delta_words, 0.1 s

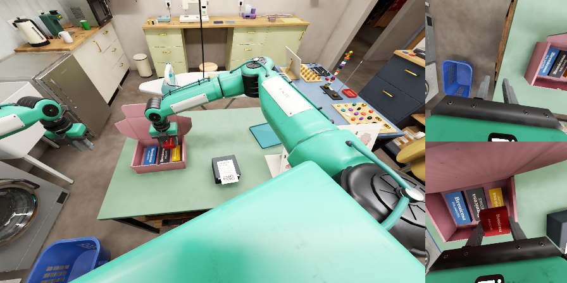R -208 552 416, 1 100 0, 99 -1 12, 54. L -544 498 354, -1 100 -1, 99 1 12, 29. Base. Head -25 52. Camera 686, 0 79 62, 100 0 0

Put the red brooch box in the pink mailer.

R left 46 down 25 away 4 tipaway 0 close 10 L right 0 B500500500
